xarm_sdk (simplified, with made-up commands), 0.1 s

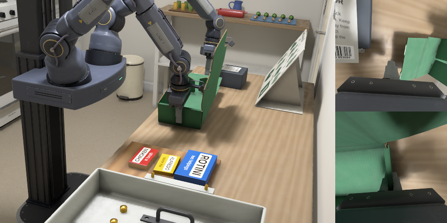R 486 -112 32, 1 17 -98, -1 -98 -17, 9. L 484 328 74, 0 -30 -96, 0 -96 30, 0. Base. Camera 823 -1417 644, -26 88 -40, 95 31 6
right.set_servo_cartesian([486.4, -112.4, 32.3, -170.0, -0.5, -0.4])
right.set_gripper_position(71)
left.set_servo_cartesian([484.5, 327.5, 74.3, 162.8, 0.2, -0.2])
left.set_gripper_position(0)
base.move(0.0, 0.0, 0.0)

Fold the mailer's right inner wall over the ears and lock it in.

right.set_servo_cartesian([485.5, -115.3, 26.7, -170.4, -0.1, -0.6])
right.set_gripper_position(53)
left.set_servo_cartesian([485.9, 324.0, 66.3, 161.2, 0.3, -0.7])
